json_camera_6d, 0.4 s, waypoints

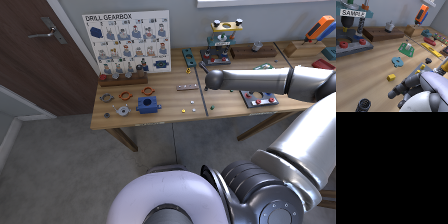R 228 -144 658, -14 8 99, 93 -32 16, 25, tips 13 13 105, 12 66 105, 6 36 62, -8 34 55. Base. Head -6 63. Camera 615, 0 -45 -89
{"arm": {"position": [0.228, -0.144, 0.658], "rotation": [-0.333, -0.943, 0.026, 0.932, -0.324, 0.163], "gripper": 0.025, "thumb": [0.013, 0.013, 0.105], "index": [0.012, 0.066, 0.105], "middle": [0.006, 0.036, 0.062], "ring": [-0.008, 0.034, 0.055]}, "base": [0.000, 0.000, 0.000], "head": [-0.100, 1.098]}

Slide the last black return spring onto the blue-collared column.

{"arm": {"position": [0.217, -0.136, 0.732], "rotation": [-0.334, -0.942, 0.027, 0.931, -0.325, 0.163], "gripper": 0.022, "thumb": [0.013, 0.015, 0.105], "index": [0.012, 0.064, 0.105], "middle": [0.006, 0.036, 0.063], "ring": [-0.008, 0.034, 0.056]}, "base": [0.000, 0.000, 0.000], "head": [-0.099, 1.096]}
